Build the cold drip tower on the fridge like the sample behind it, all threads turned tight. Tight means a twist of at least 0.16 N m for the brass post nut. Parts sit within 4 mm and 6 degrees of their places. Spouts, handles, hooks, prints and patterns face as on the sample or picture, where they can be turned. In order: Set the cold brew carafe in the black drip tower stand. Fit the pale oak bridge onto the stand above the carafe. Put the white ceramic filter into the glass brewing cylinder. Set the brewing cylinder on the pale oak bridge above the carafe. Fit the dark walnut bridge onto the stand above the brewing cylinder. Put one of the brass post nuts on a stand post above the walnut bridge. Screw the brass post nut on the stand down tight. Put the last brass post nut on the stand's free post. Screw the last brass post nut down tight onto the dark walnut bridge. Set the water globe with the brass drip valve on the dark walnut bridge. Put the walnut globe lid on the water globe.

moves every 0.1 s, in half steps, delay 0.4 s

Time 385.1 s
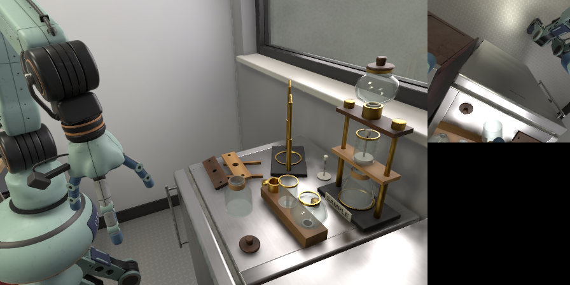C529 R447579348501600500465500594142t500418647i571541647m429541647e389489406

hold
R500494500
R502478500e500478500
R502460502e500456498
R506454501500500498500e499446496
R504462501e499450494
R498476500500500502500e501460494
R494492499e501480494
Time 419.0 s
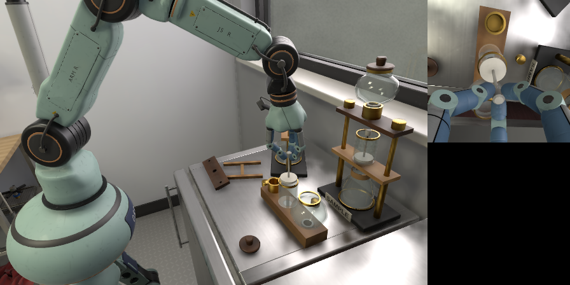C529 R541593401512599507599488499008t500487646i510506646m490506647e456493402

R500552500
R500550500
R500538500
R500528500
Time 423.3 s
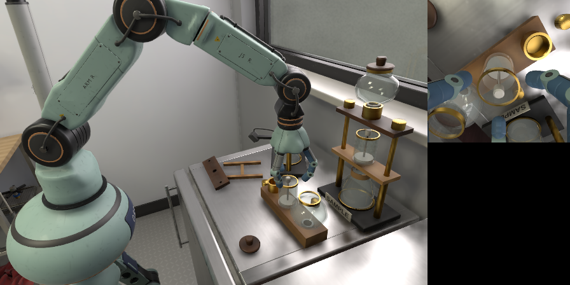C529 R541611401500600500572500570067t500458647i536521646m464521647e466504403

Rt500505500i496497500m504497500
Rt500505500i496497500m504497500
Rt500505500i496497500m504498500
R500500500t500505500i496498500m504498500
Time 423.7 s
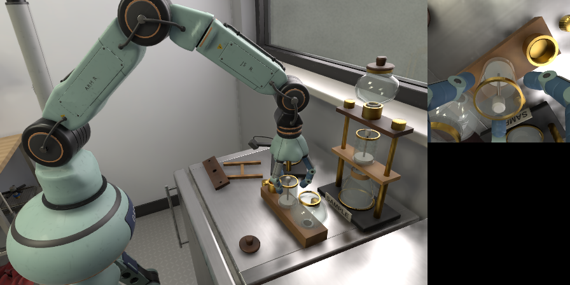C529 R540616401500600501572499570060t500463647i533519647m467519647e468506403

Rt500501500i496498500m501500500
Rt500502499i499500499m502499499
Rt500508497i491495497m510494497
Rt500515495i484491494m517490493
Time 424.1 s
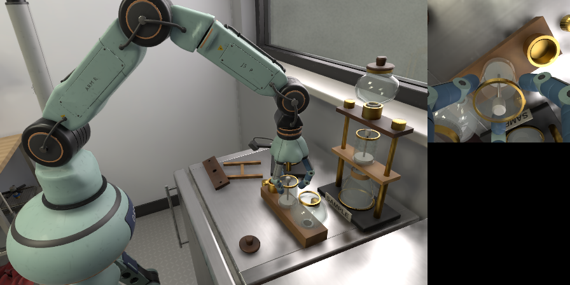C529 R540617401500600501572499570050t500468647i529516647m471517647e468506403

Rt500518493i479488491m522487490
Rt500517494m521488491
R500498500
R500486500
R500472500
R500458500
R498446502
R494436513500498502500
R486432528
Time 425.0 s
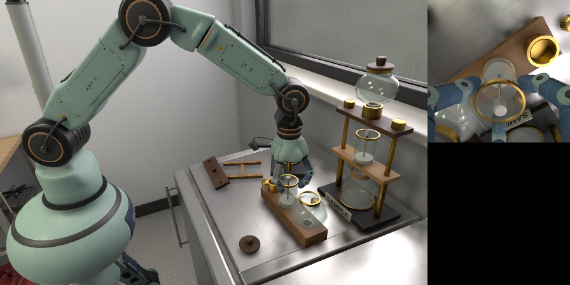C529 R540616401500600501572499570046t500470646i527516646m473516646e468506403

R475432550500498500500
R467434567500498500500
R465442578500498500500
R463448582500498500500
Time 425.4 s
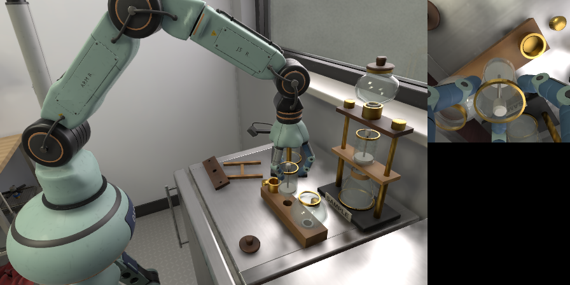C529 R540605402500600501571500570046t500470646i527516646m473516646e464501404

R467452583
R478452586500498500500
R490454588
R500458589
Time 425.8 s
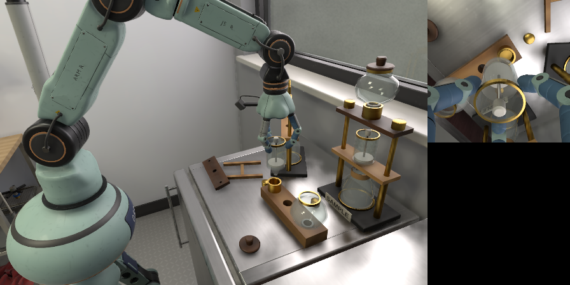C529 R533591416500600501570499571046t500470646i527516646m473516646e454493409

R517462591502498502500
R535466588
R552474582500498500500
R566484569
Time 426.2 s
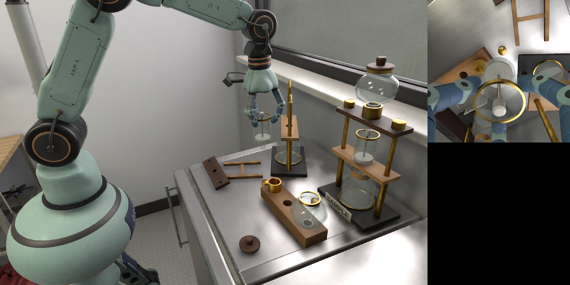C529 R527580435501600500569500572046t500470646i527516646m473516646e448489416

R579498556
R587508540
R577516528
R561520520502498498500
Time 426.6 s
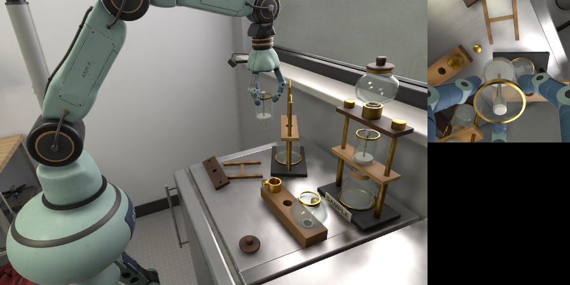C529 R534572454500600500568500573046t500470646i527516646m473516646e454496424

R536520511
R517520504
hold
R502502500
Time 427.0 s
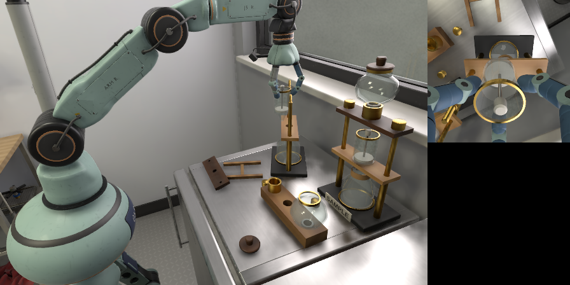C529 R551574464499600500568501573046t500470646i527516646m473516646e471518432

hold
hold
R498506498
R497516496502502500500
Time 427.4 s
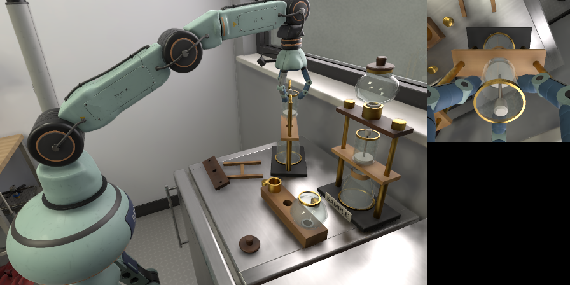C529 R556578465500600500567500574046t500470646i527516646m473516646e476528434

R498524498
R498526500
R500526500
R500524500
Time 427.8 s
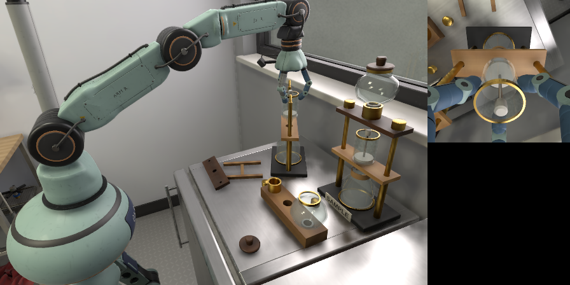C529 R556579465500600501567499574046t500470646i527516646m473516646e476527433

R500520500
R500514500
R500508500
hold
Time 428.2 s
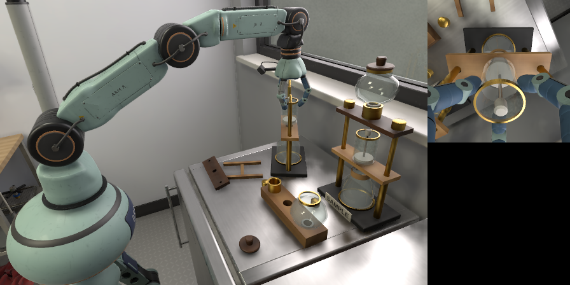C529 R556585465500600501568499573046t500470646i527516646m473516646e475525433

hold
Rt500508498i489494497m511493497
Rt500500501i499500500m501500500
Rt500498500i502501500m498501500
Rt500496500i503502500m497502500
Rt500492499i506504500m494503500
Rt500492500i506504500m494503500
Rt500495500i504502500m496502500
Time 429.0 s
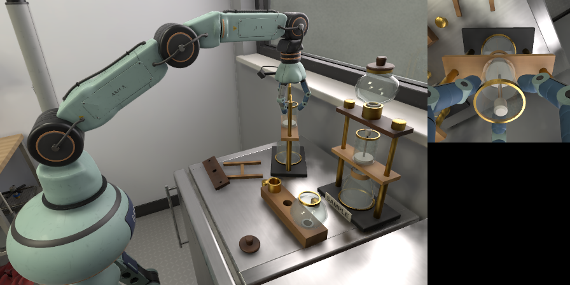C529 R556587465500600501568499573049t500469647i528516646m472517647e475525433

hold
hold
hold
hold
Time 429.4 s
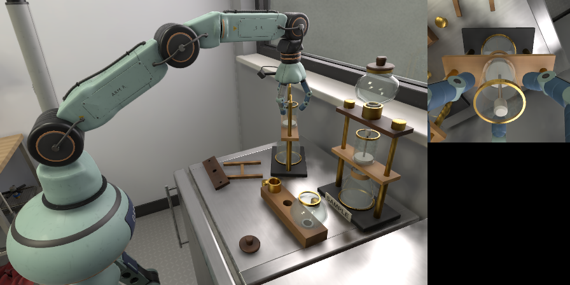C529 R556588465500600501568499573062t500461646i534520646m466520647e475525433

hold
R500486500
R500472500
R500458500
R498454500500504500500t500494500i505503500m495503500
R496464501500516500500t500487500i511506500m489506500
R492478501502526498500
R484488504502532498500i507504500
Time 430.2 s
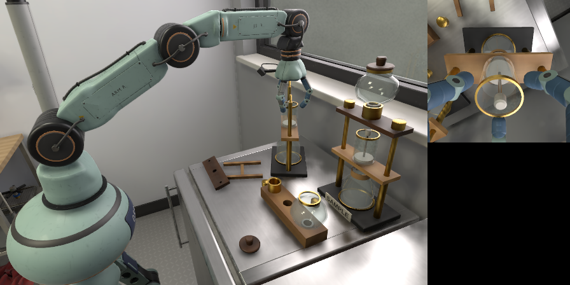C529 R556585465500600501568499573064t500460646i535520646m465520647e475525433

R479490507502536500500
R473498508502536500500
R469502508502536498500
R465504509502536498500
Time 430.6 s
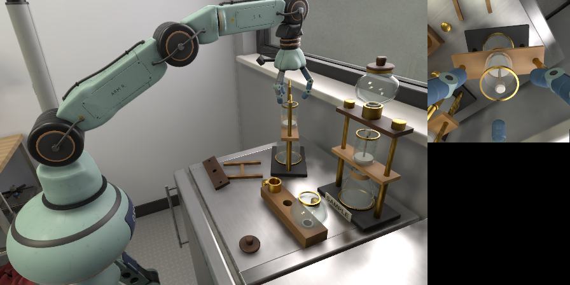C529 R555577465501600502576498565083t500450647i542524647m458525647e474523433

R465508507502536498500
R466514505502536500500
R466516505502536500500
R468520503502536498500
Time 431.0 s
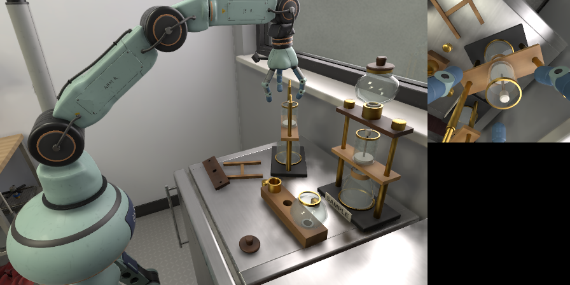C529 R548576467503600503592496539088t500448646i545526647m455526647e466510432

R470524500504534497500
R469528496504536499500
R471530494504536499500
R471532494504536499500
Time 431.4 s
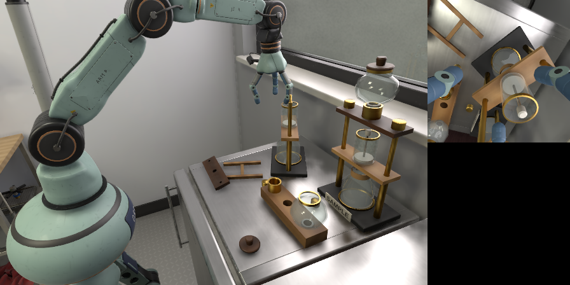C529 R542579468504600503599495515088t500448646i545526646m455526647e461504431

R469532494504536499500
R467532493504536499500
R466532491504534499500
R464534491504534499500
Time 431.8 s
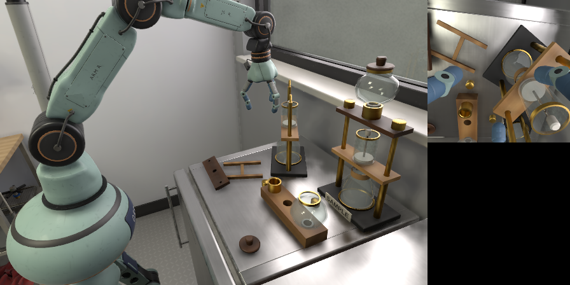C529 R535585467506600504599494487088t500448646i545526646m455526647e456499429

R465534493504536501500
R465534493504536501500
R464532491504536499500
R464532491506536499500
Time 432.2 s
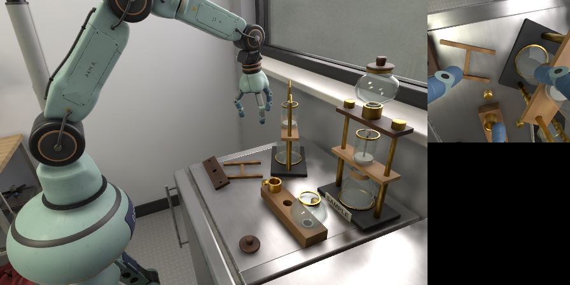C529 R528592466508600505592495460088t500448646i545526646m455526647e452495428

R464532491506536499500
R462532491504536501500
R462532491504534501500
R462534491506534499500
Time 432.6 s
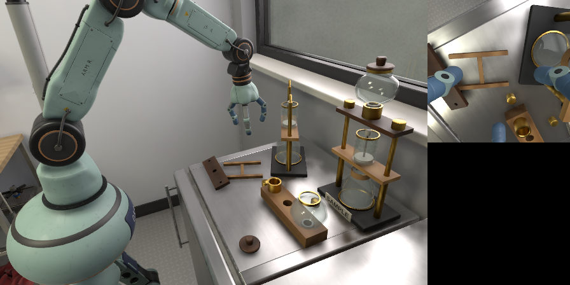C529 R519601464510599506575497434088t500448646i545526646m455526647e448492427

R462534491506536499500
R463532493504536501500
R463532493504534501500
R462534491506536501500
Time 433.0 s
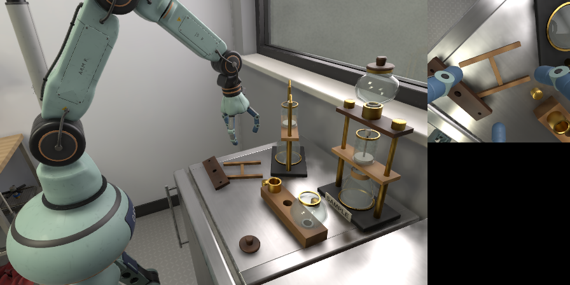C529 R512607462511599507557499418088t500448646i545526646m455526647e446490427

R462534491506536501500
R464534491504536499500
R467534493504536499500
R467534493506534501500
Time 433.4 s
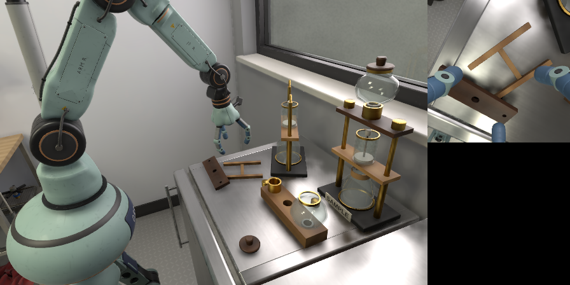C529 R504615460513599508532503405088t500448646i545526646m455526647e444489427

R469534494506532501500
R475532495504530499500
R481526497504524499500
R488522498502516500500
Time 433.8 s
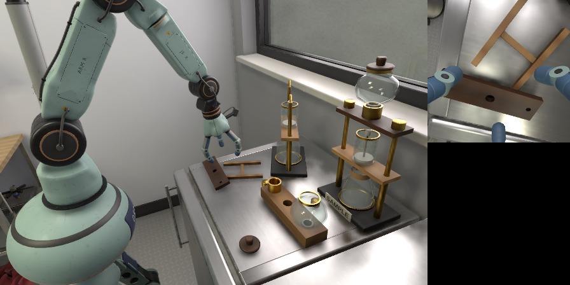C529 R495623458515599508501507400088t500448646i545526646m455526647e444490428

R496518499502510500500
hold
hold
R500500500
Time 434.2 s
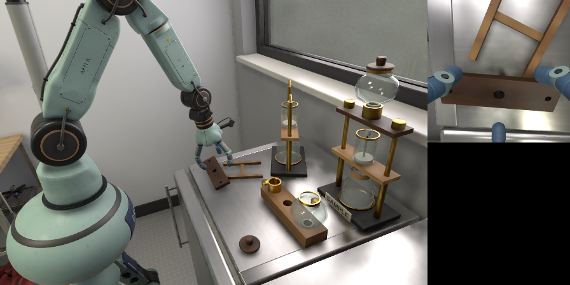C529 R490629457517598508482511402088t500448646i545526646m455526647e446491430

hold
R500502500
R500508498500500502500
R502516498
R502522498500502502500
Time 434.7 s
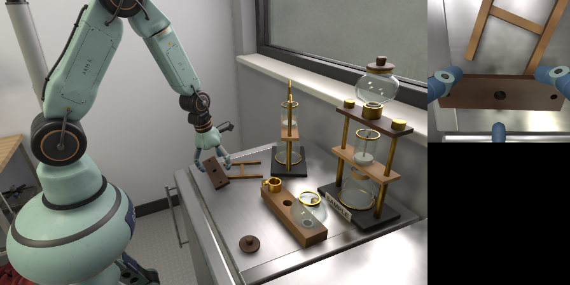C529 R490632457517598508478512403088t500448646i545526646m455526647e447493431

R502526500t500506500i495497500m505497500
R500522500t500512500i489494500m511494500
R500514500t500512500
Rt500502500i498499500m502499500
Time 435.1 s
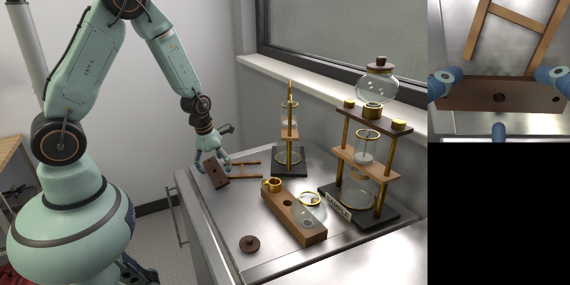C529 R490634456516598508478512403088t500448646i545526646m455526647e449494431

Rt500502499i496498499m505497499
Rt500504499i493497499m508495499
hold
R500502500t500507500i491497499m511494499
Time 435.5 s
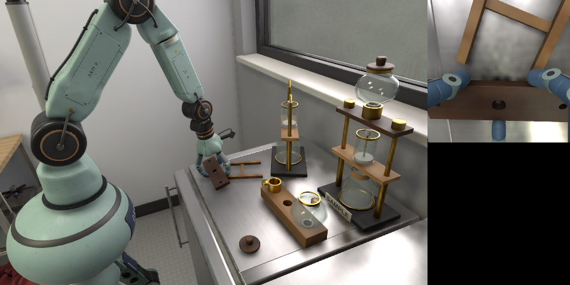C529 R490638456516598508477512403072t500457647i538521647m461523647e452497433

Rt500507499
Rm511493498
Rm510493498
Ri492500499
hold
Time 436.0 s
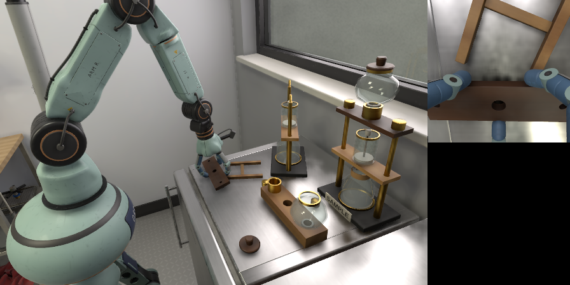C529 R490638456516598508477511403069t500458646i536519646m461523647e452497433

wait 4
R500494500i492501499
R500488500
R500484500
R500484500
Ri494497498
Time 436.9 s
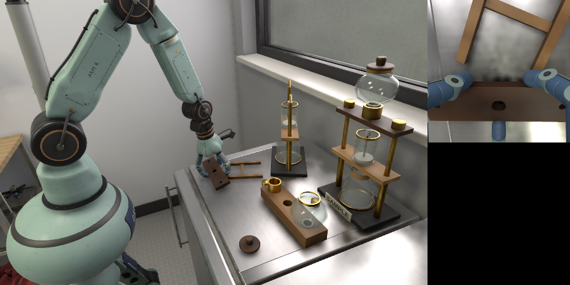C529 R490638456516598508477511403068t500459646i536518646m461523646e452497433

hold
R500500500
Ri494500499
R500498500
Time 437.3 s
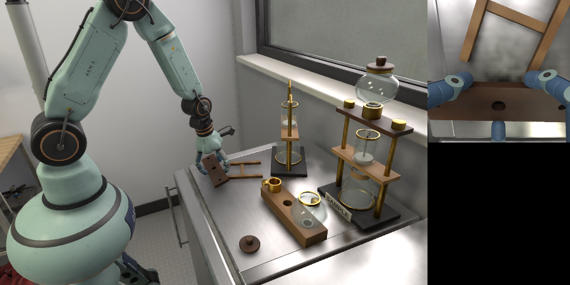C529 R490635456516598508477512403068t500460646i535519646m460523646e450495432

R500490500500498500500
R500480500498494500500
R502470500496486499500
R502460500496478499500i494502500
R502452500494470499500
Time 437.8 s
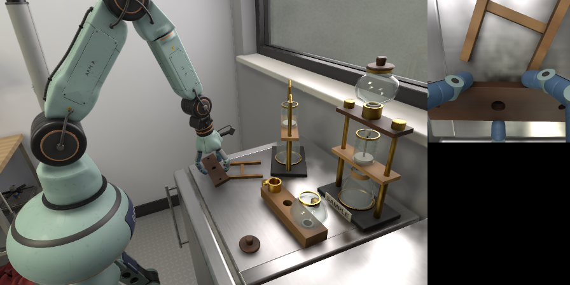C529 R490635456516598508477511403067t500460646i534517645m460523646e449495432

R506448501492466499500
R510448503492464499500
R512446502494464499500
R514446502494464499500
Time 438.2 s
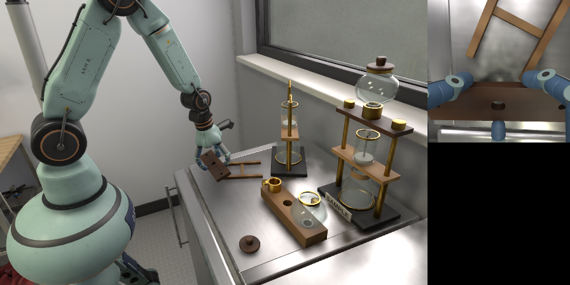C529 R490629456516598507487509401067t500460646i534517646m460523646e445491429

R516450502492464499500
R523452503492464499500
R527454504492466501500
R533454505492466501500
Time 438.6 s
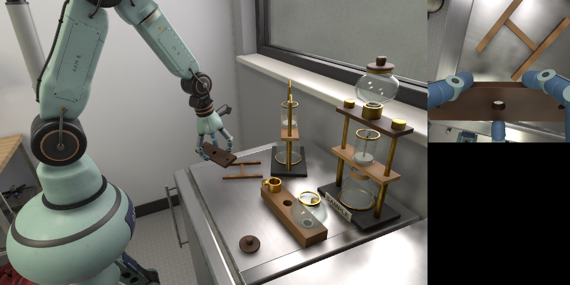C529 R492617457515599506514504401067t500460646i534518646m460523646e439486425

R537458507494464499500
R539462507494464499500
R543460506492464499500
R543460506492464499500i493502499m511492498
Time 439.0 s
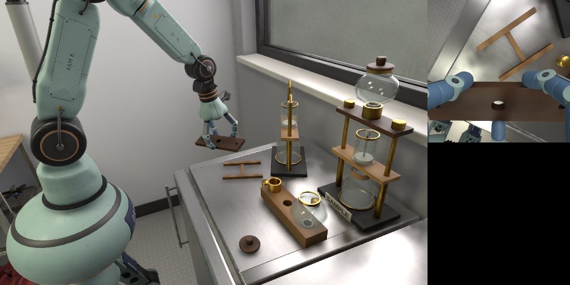C529 R497606457514599504541498409067t500460646i534518646m460523646e435483423

R543462506494464501500
R543462506494464501500
R543460506494464499500i495498499m512494499
R542460508494466499500
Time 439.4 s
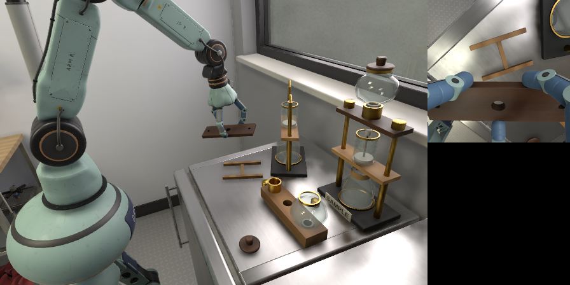C529 R507596459514599503567493426067t500460646i534518646m460523646e437484423

R542462508494466501500
R543462506492464501500
R543462506492464501500
R543460506494464501500
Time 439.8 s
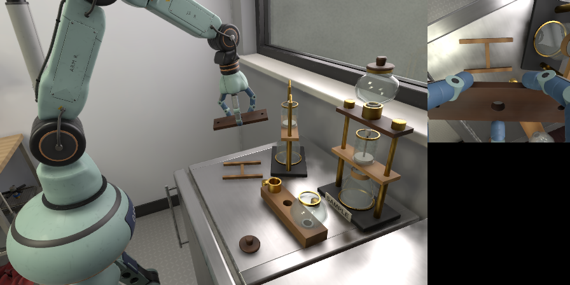C529 R516587460513599502585490448067t500460646i534518646m459522647e440486424

R543460506494464501500i494501499m511493498
R543462506494464501500
R544460508494464501500
R544462508494466501500
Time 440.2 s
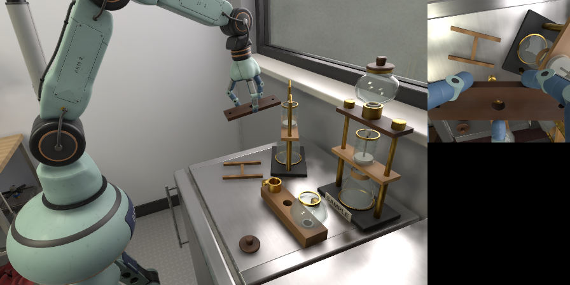C529 R524579462512599500595489470067t500460646i534516646m460523647e444489425

R541462506494466501500
R543462506494464501500
R541464506494464501500
R539468507494464501500
